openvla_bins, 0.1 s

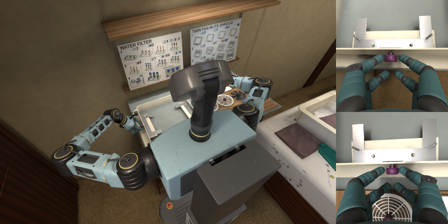R 199 -40 1113, -25 80 54, -39 -60 70, 28, tips 19 -22 131, 19 22 131, -19 12 127, -19 -10 127. L -188 100 1014, 50 38 78, 41 68 -60, 29, tips 19 22 131, 19 -24 131, -19 -13 128, -19 13 128. Base. Camera 828, -6 -69 -72

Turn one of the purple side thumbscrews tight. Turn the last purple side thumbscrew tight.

128 128 128 156 117 134 63 128 128 128 128 128 128 128 128 128 128 127 128 128 128 128 100 139 122 67 128 128 128 128 128 128 128 127 128 128 129 128 128 128 128
